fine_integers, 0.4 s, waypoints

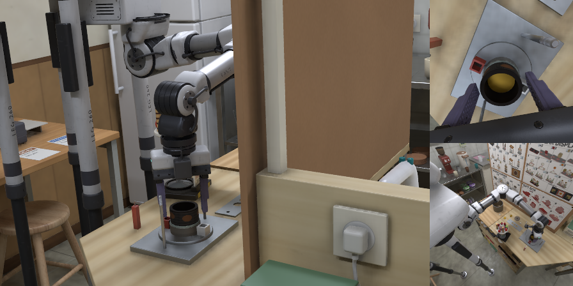R 537 -440 67, 0 0 -100, 84 54 0, 71. Base. Camera 1065 -1463 551, -39 87 -29, 92 39 -6
53715,-44040,6671,-15056,-27532,-2,7073,0,0,0

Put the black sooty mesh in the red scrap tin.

53713,-44029,6405,-15055,-27534,12,5173,-14,-10,0
